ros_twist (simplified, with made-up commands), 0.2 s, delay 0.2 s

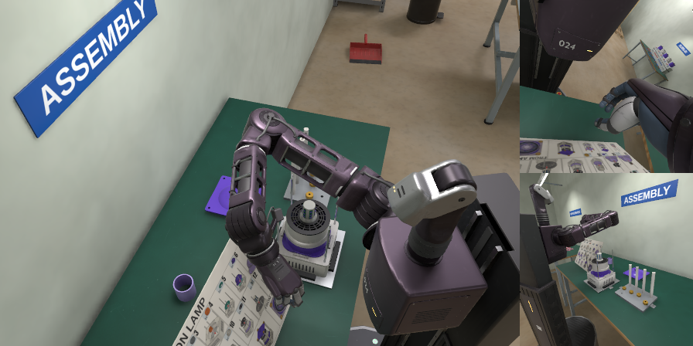R 300 -23 279, 0 0 -100, -61 79 0, 19, tips 13 24 105, 20 55 106, 5 55 106, -8 34 56, -18 33 50. Base. Camera 375 388 1124, -5 -67 -74, -99 11 -3

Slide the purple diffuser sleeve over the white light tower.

twist: {linear: {x: 0.161, y: -0.109, z: 0.039}, angular: {x: -0.01, y: -0.01, z: -0.61}}
gripper: {position: 0.068}
thumb: {thumb_x: 0.000, thumb_y: 0.000, thumb_z: 0.000}
index: {index_x: 0.000, index_y: 0.000, index_z: 0.000}
middle: {middle_x: 0.000, middle_y: 0.000, middle_z: 0.000}
ring: {ring_x: 0.000, ring_y: 0.000, ring_z: 0.000}
little: {little_x: 0.000, little_y: 0.000, little_z: 0.000}
cmd_vel: {linear: {x: 0.000, y: 0.000}, angular: {z: 0.00}}
